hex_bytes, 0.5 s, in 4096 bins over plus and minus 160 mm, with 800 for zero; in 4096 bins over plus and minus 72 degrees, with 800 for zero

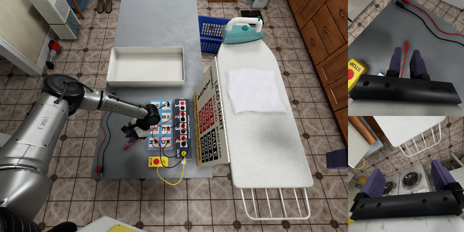R 417 373 19, 0 100 0, 96 0 -30, 94. L -211 751 175, -63 62 -46, -51 11 85, 21. Head 17 69. Camera 850, 0 93 36, 100 0 0

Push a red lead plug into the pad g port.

8008008008008008000006DA826A487CA88675FC59800800
